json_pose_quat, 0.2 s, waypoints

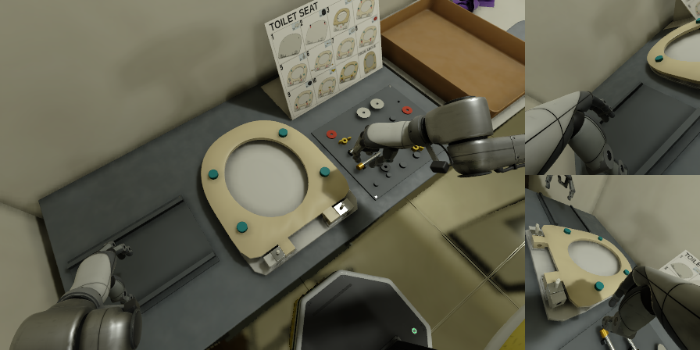R 443 -169 105, 2 2 -100, 85 52 3, 9, tips 16 33 134, 17 69 136, 7 47 79, -11 44 71. L 534 455 103, 0 -1 -100, -98 18 0, 83, tips 10 -1 134, 25 -101 135, 7 -101 136, -11 -43 71. Base. Camera 295 226 711, 40 -22 -89, -56 -83 -4
{"right": {"position": [0.443, -0.169, 0.105], "rotation": [0.004, 0.490, 0.872, 0.016], "gripper": 0.009, "thumb": [0.016, 0.033, 0.134], "index": [0.017, 0.069, 0.136], "middle": [0.007, 0.047, 0.079], "ring": [-0.011, 0.044, 0.071]}, "left": {"position": [0.534, 0.455, 0.103], "rotation": [0.002, 0.640, -0.769, 0.002], "gripper": 0.083, "thumb": [0.010, -0.001, 0.134], "index": [0.025, -0.101, 0.135], "middle": [0.007, -0.101, 0.136], "ring": [-0.011, -0.043, 0.071]}, "base": [0.000, 0.000, 0.000]}

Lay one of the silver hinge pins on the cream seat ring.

{"right": {"position": [0.459, -0.202, 0.102], "rotation": [0.010, 0.612, 0.791, 0.012], "thumb": [0.015, 0.032, 0.134], "index": [0.017, 0.069, 0.135], "middle": [0.007, 0.047, 0.080], "ring": [-0.011, 0.043, 0.071]}, "left": {"gripper": 0.084, "ring": [-0.011, -0.044, 0.071]}}
